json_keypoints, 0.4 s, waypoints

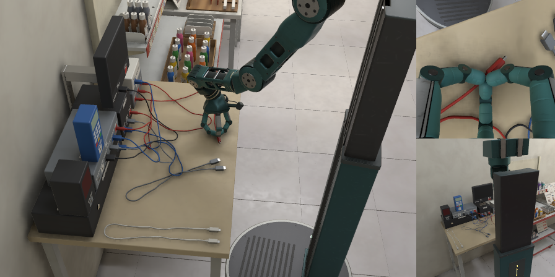R 352 -117 5, -17 42 -89, 64 73 23, 2, tips 0 -10 135, 9 5 132, -7 4 135. Base. Camera 69 1140 1220, 18 -70 -69, -97 -26 1
{"arm": {"points": [372.0, -167.3, 112.4, 344.8, -124.9, 3.0, 359.0, -108.6, 8.0], "thumb": [0.0, -9.9, 135.4], "index": [9.0, 5.2, 132.0], "middle": [-6.9, 4.0, 135.5]}, "base": [0.0, 0.0, 0.000]}

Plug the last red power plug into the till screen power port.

{"arm": {"points": [371.8, -166.6, 134.8, 345.0, -123.3, 25.7, 357.9, -108.7, 30.2], "thumb": [0.0, -1.2, 130.7], "index": [4.9, 2.9, 130.5], "middle": [2.6, -1.5, 128.2]}, "base": [0.1, 0.0, 0.000]}
